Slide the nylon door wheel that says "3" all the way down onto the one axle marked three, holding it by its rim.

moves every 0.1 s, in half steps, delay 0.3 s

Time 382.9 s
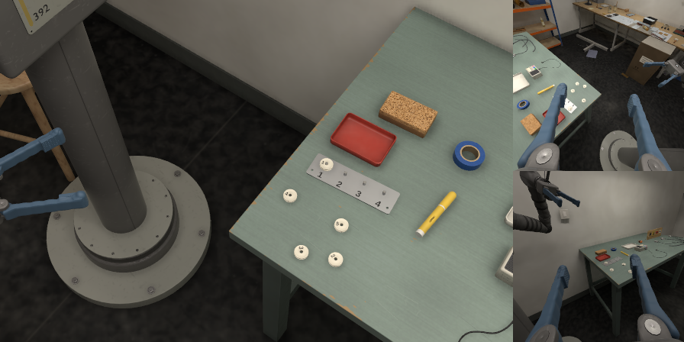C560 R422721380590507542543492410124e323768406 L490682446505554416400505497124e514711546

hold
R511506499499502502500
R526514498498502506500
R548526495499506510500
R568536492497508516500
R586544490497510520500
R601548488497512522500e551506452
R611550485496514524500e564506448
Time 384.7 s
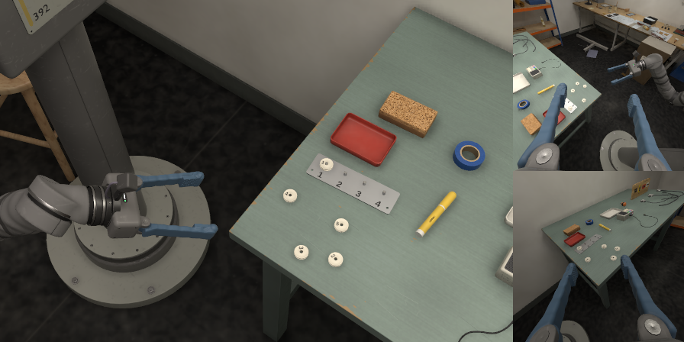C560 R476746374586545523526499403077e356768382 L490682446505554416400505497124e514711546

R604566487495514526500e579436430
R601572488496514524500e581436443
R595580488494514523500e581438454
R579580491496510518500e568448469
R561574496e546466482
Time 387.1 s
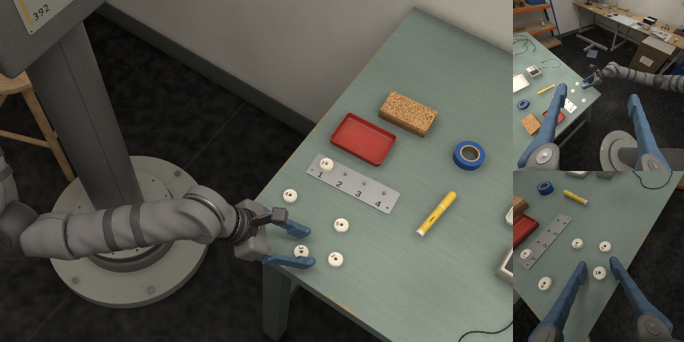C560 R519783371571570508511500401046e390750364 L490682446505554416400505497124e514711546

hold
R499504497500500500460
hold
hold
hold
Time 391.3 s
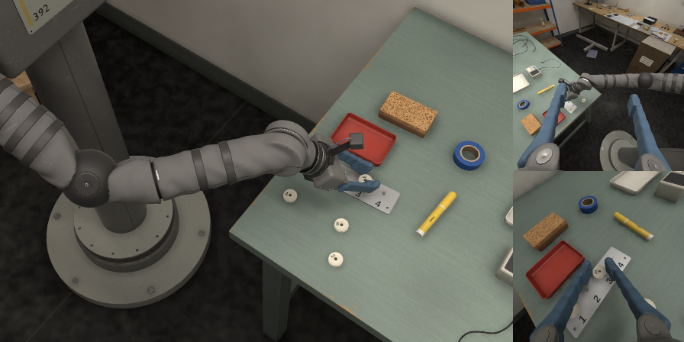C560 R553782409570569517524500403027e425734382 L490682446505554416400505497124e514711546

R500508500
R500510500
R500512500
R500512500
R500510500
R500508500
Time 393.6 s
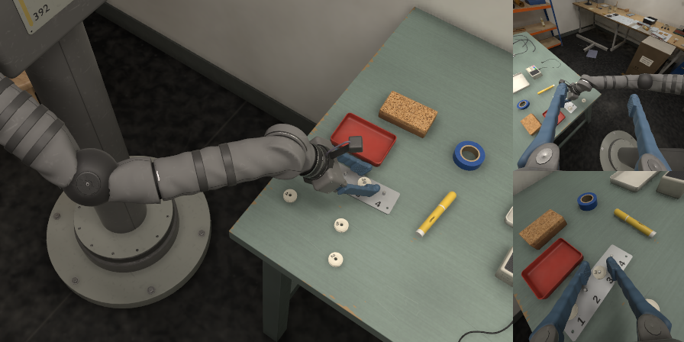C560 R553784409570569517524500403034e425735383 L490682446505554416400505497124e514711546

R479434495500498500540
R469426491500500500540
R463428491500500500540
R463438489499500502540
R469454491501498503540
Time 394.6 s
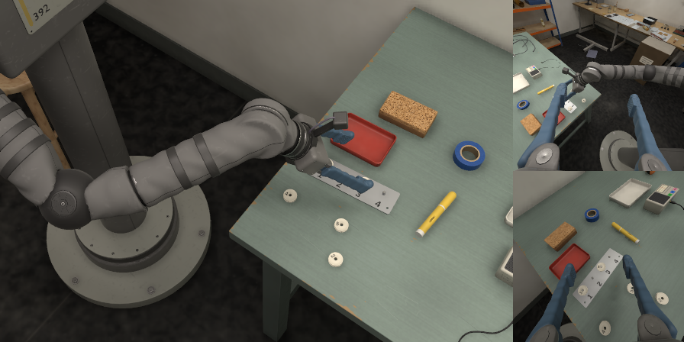C560 R543763407570570517524500403111e420729369 L490682446505554416400505498124e514711546

hold
hold
hold
hold
hold
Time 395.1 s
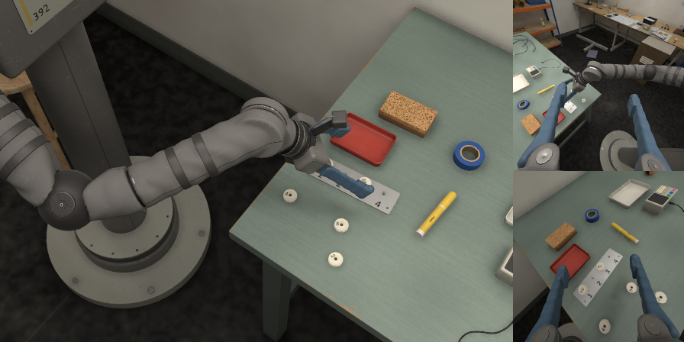C560 R543762407570570518524500403124e419729368 L490682446505554416400505497124e514711546

hold
hold
hold
hold
hold
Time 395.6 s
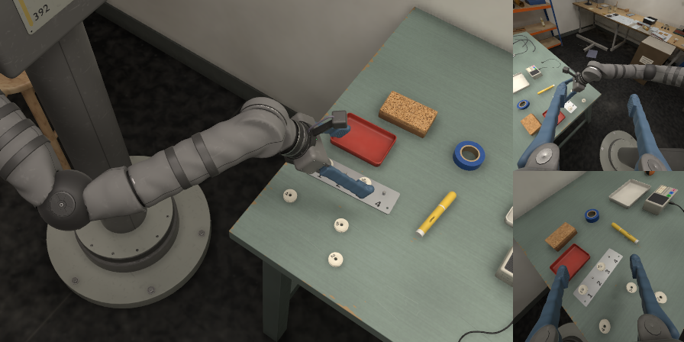C560 R543762407570570518524500403124e419729368 L490682446505554416400505497124e514711546

done
